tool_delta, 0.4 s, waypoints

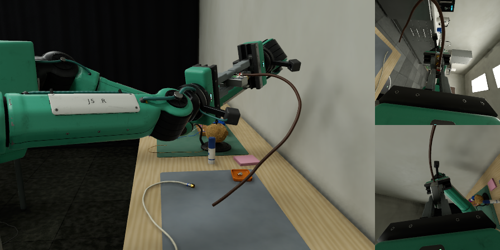R 87 95 735, 58 -18 79, 11 98 14, 16. L 107 88 772, -57 16 -80, -18 -98 -7, 10. Camera 441, 0 26 97, 100 0 0

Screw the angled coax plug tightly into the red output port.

R500499501500500500484 L500500501500500529490
